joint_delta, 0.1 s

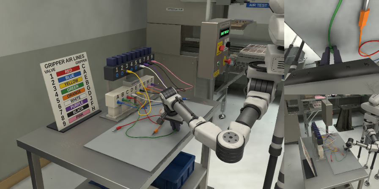R joints -79 72 87 125 -98 -88 57, 596 14 23, -9 -42 -90, 97 -23 1, 13. Torso joints 685. Base. Camera 347 1189 652, 32 -88 -35, -94 -34 0

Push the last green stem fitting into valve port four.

R501508481506487496478487
